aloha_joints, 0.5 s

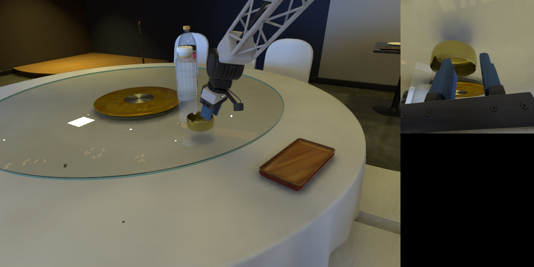R joints -13 28 18 82 12 33 -38, 1007 254 138, 30 19 -94, -66 74 -6, 36. Camera 143 469 490, 88 -18 -44, -21 -98 -3
[-0.231, 0.487, 0.315, 1.434, 0.215, 0.572, -0.670, 0.39]

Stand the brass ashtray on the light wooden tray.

[-0.268, 0.580, 0.273, 1.324, 0.180, 0.633, -0.366, 0.39]
